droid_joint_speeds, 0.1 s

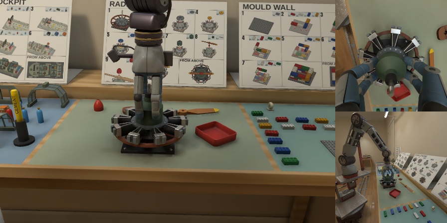R joints -25 28 117 0 35 -26, 726 209 91, 0 0 -100, 62 79 0, 55, tips 19 -36 146, 18 35 147, -18 34 146, -18 -35 146. Torso joints 393. Base. Camera 390 -319 355, 55 74 -40, 81 -59 2

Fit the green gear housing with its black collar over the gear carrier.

[0.00, -0.04, 0.00, 0.00, 0.04, 0.00, 0.53, 0.000, -0.027, -0.001, 0.000, 0.029, -0.001, 0.000, 0.030, -0.001, 0.000, -0.021, -0.001, 0.000, 0.000, 0.000, 0.00]
